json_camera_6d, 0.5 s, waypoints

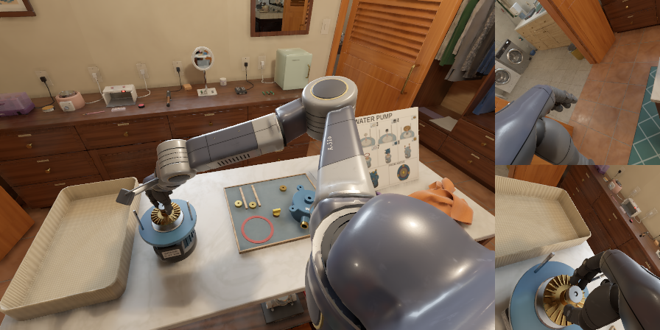R -227 112 616, 1 77 64, -74 -42 52, 29, tips 15 25 124, 24 69 126, 7 69 125, -10 40 66, -21 39 59. L -559 333 135, -1 77 63, 89 29 -35, 96, tips 15 12 123, 21 -106 124, 4 -106 125, -13 -107 122, -28 -104 102. Base. Head -43 40. Camera 661, 0 -77 -63
{"right": {"position": [-0.227, 0.112, 0.616], "rotation": [-0.671, 0.478, -0.566, -0.741, -0.423, 0.521], "gripper": 0.029, "thumb": [0.015, 0.025, 0.124], "index": [0.024, 0.069, 0.126], "middle": [0.007, 0.069, 0.125], "ring": [-0.010, 0.040, 0.066], "little": [-0.021, 0.039, 0.059]}, "left": {"position": [-0.559, 0.333, 0.135], "rotation": [0.454, -0.562, 0.691, 0.891, 0.293, -0.346], "gripper": 0.096, "thumb": [0.015, 0.012, 0.123], "index": [0.021, -0.106, 0.124], "middle": [0.004, -0.106, 0.125], "ring": [-0.013, -0.107, 0.122], "little": [-0.028, -0.104, 0.102]}, "base": [0.000, 0.000, 0.000], "head": [-0.745, 0.700]}

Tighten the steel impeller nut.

{"right": {"position": [-0.229, 0.112, 0.615], "rotation": [-0.037, 0.636, -0.771, -0.999, -0.026, 0.027], "gripper": 0.029, "thumb": [0.015, 0.025, 0.125], "index": [0.024, 0.069, 0.126], "middle": [0.007, 0.069, 0.125], "ring": [-0.010, 0.040, 0.066], "little": [-0.021, 0.040, 0.059]}, "left": {"position": [-0.560, 0.333, 0.135], "rotation": [0.454, -0.563, 0.691, 0.891, 0.293, -0.346], "gripper": 0.096, "thumb": [0.015, 0.012, 0.123], "index": [0.021, -0.106, 0.124], "middle": [0.004, -0.106, 0.125], "ring": [-0.013, -0.107, 0.122], "little": [-0.028, -0.104, 0.102]}, "base": [0.000, 0.000, 0.000], "head": [-0.745, 0.700]}
